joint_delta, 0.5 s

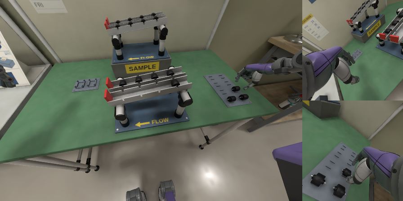R joints 58 97 -46 89 102 -37 -9, 457 -551 919, 0 0 -100, 100 -1 0, 28, tips 15 17 124, 15 76 126, 7 43 74, -10 40 66. L joints 152 93 -96 125 94 -77 18, 409 330 1097, 0 0 -100, -96 29 0, 46, tips 15 -16 124, 24 -77 125, 7 -77 126, -10 -40 66. Torso joints 405. Base. Head -11 52. Camera 168 -15 1278, 60 -12 -79, -20 -98 0

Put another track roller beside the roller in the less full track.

R488487487493495526495491t500506500i500493500m500500500r500500500 L500500500500500500500501t500500500i500501500m500501500r500500500 B500500500 E500500
